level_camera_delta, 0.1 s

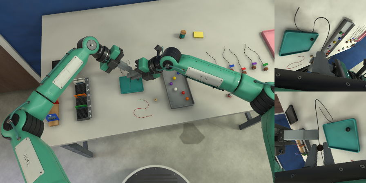R -24 776 414, -73 69 1, 69 73 -1, 15. L -35 774 449, 75 65 -12, 63 -65 43, 0. Camera 863, 0 92 40, 100 0 0

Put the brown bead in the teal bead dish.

R500500500500500500495 L500499493501499500501
